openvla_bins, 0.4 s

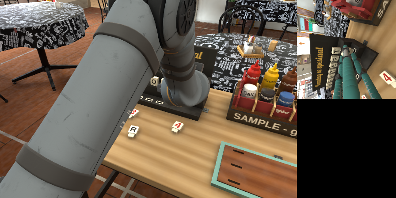R 178 -45 745, 35 -8 93, 66 72 -19, 35. Base. Camera 511, 1 -81 -58

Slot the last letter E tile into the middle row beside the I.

128 139 134 127 126 131 53 128 128 128
